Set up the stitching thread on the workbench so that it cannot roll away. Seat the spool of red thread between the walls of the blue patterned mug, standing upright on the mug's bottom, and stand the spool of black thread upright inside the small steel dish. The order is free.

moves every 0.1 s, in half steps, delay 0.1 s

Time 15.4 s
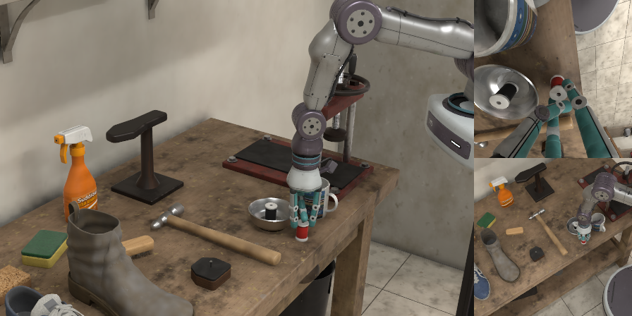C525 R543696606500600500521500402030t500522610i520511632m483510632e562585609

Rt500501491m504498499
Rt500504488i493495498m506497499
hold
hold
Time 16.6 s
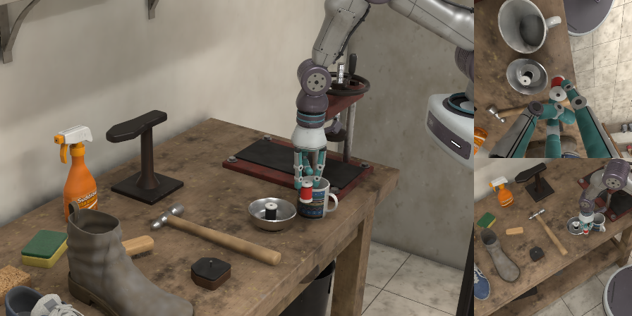C525 R544672612500600500521500402030t500523593i518511632m481511632e572565614

R527494592499506498500
R525502586500506500500
R520516563500504500500
R512526536
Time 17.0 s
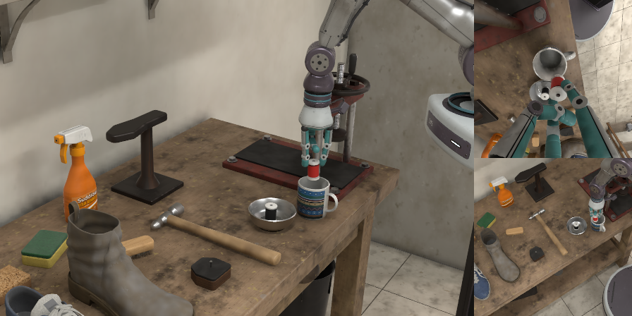C525 R549670631500600500516500401030t500523592i518510631m481511632e575561627

R505520516500502500500
hold
hold
hold
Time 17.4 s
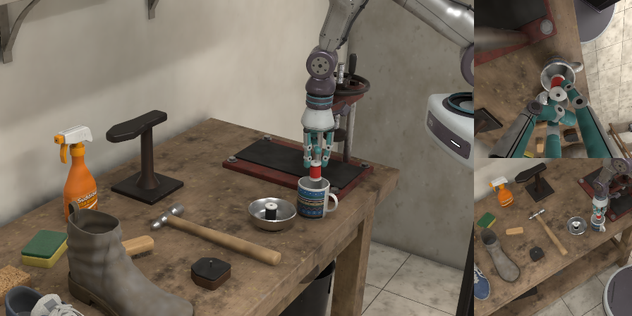C525 R551674636500600500515500401030t500523592i518510631m481511632e573564631

hold
hold
R500500500
hold
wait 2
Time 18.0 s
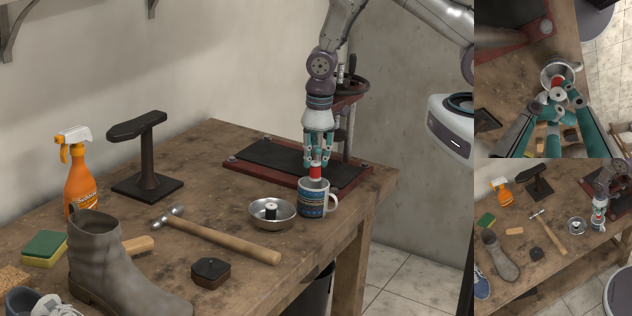C525 R551674636500600500515500401030t500523592i518510631m481511632e573564631

R502520499t500500494
R500540497
R500552497
R502558499
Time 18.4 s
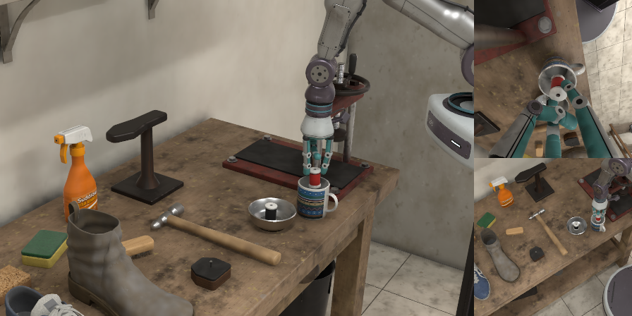C525 R551679635500600500515500401030t500523587i518510631m481511632e571568631

R503558500
R501554502
R501544502
R503530500
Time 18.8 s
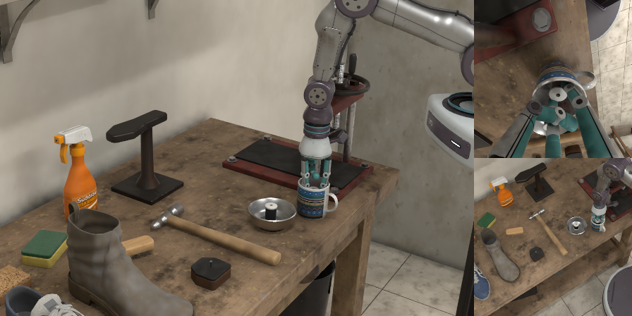C525 R551692635501600500515500401030t500523586i518510631m481511632e566578632

R503514500
R503504500
hold
hold
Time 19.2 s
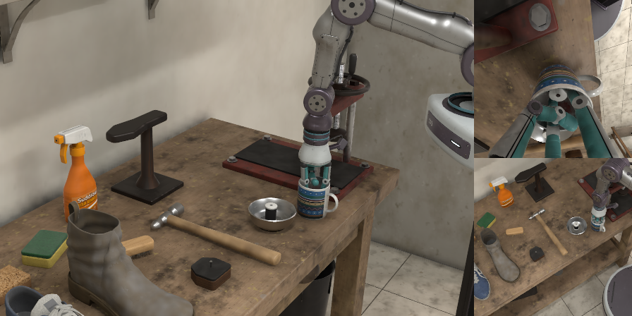C525 R551695635500600500515500401030t500523586i518510631m481511632e564582633

Ri509505501m491505501
Ri510506501
Ri510506501m491505500
Ri510506501m491505500
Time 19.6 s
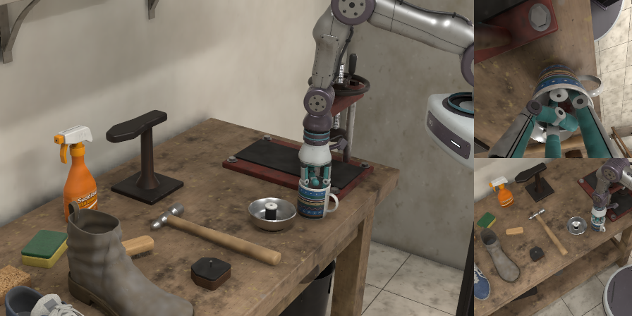C525 R551695635500600500515500401033t500523586i520512632m480512632e564582633

Ri510506501
Ri510506500
Ri510506500
Ri509505499
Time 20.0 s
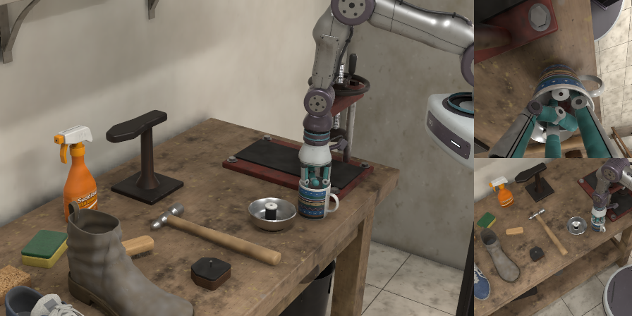C525 R551695635500600500515500401039t500523586i526515633m478513632e564582633

Ri508504500
Ri507504500
hold
Ri508504500
Rt500500499i502501500m498501500
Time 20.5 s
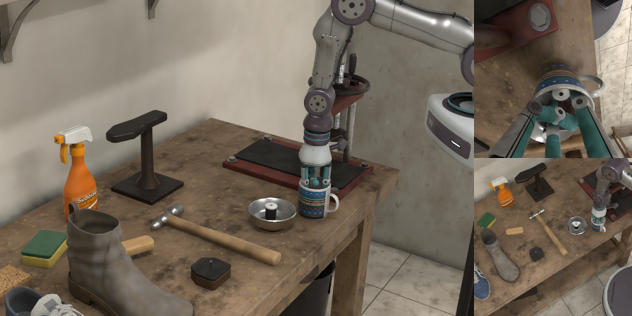C525 R551695635500600500515500401039t500523586i526515633m479512632e564582633

hold
Rm498501500
Rm498501500
Rt500500501
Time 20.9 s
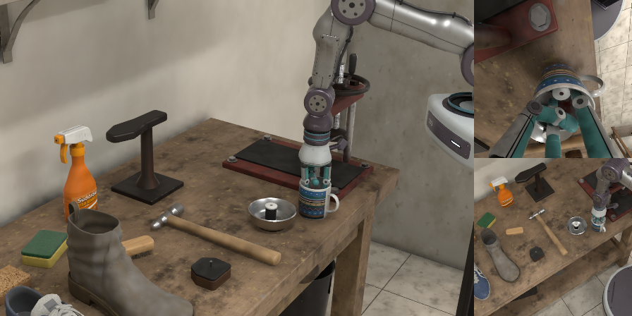C525 R551695635500600500515500401037t500523585i527516633m481511632e564582633

Rt500501500i502501500m498501500
Rm498501500
Rt500500499m498501500
Rt500499500m498501500
Rm498501500
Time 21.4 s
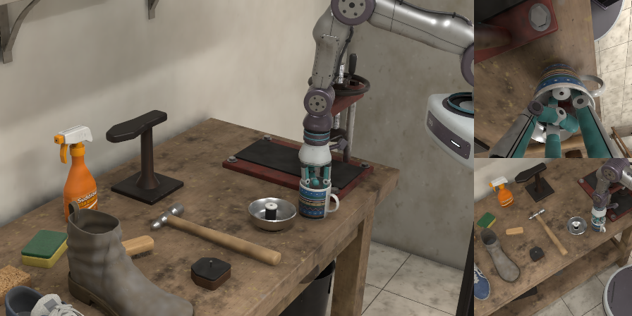C525 R551695635500600500515500401036t500524585i527516633m484509632e564582633

Rt500500501i502501500m498501500
R501482502m498501500
R501458502t500501500m498501500
R503434500i502501500m498501500
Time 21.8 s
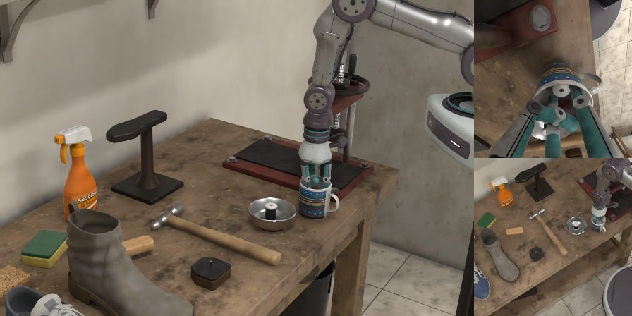C525 R551692635500600500515500401034t500524586i528516633m487508631e565581633

R503416500t500499500i501500500m499500500
R496408498t500499500
R488410494m499500500
R475416486i501500500m499500500
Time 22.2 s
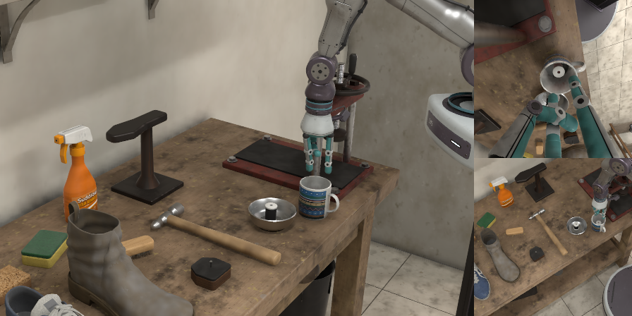C525 R550674635500600500515500401032t500523585i529517633m490506630e572566631

R462422479t500501500
R458436477m499500500
R462452479m499500500
R475472486
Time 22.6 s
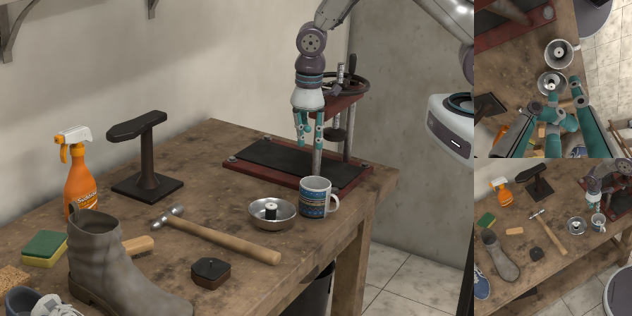C525 R543659630500600500515500401031t500524585i530517633m493504629e578557626

Rt500499500m499500500
R498498501m499500500
hold
Rt500500501m499501501
Rt500497509i503502500m494504502
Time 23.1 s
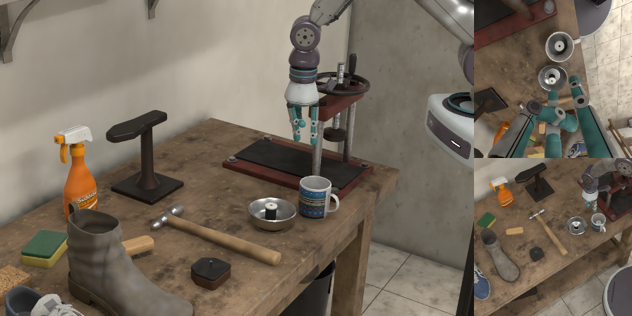C525 R540656629500600500515500401027t500523585i530517633m497502628e578557624

Rt500478529i512507498m478513504
Rt500446540i522513495m460523501
Rt500423530i526515491m454527495
Rt500433512i523513491m460523491
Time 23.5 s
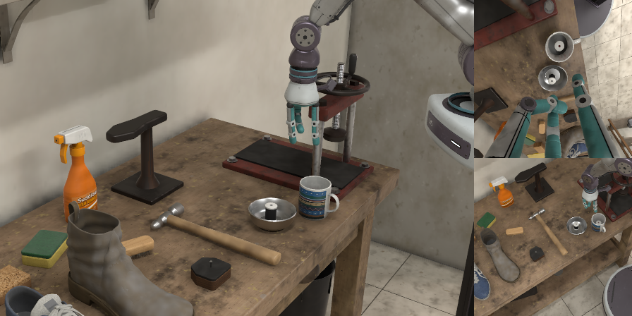C525 R540656629500600500515500401033t500504612i537521632m480512632e578557624

Rt500456498
Rt500478496
hold
hold
